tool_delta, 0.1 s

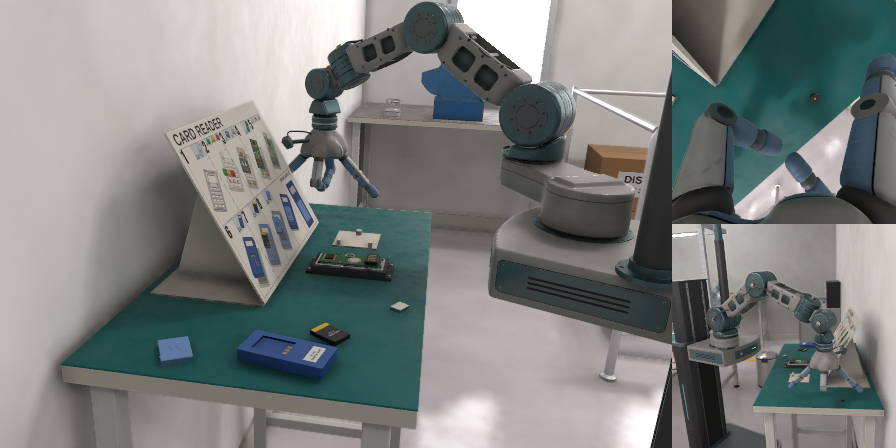R -18 391 1387, 1 100 0, 23 0 97, 12, tips 0 -16 128, 124 0 138, 0 16 128, -124 0 138. Base. Camera 429, 1 32 95, 100 -3 0

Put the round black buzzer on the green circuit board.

R534497504500501502500t500500500i500500500m500500500r500500500 B500500500
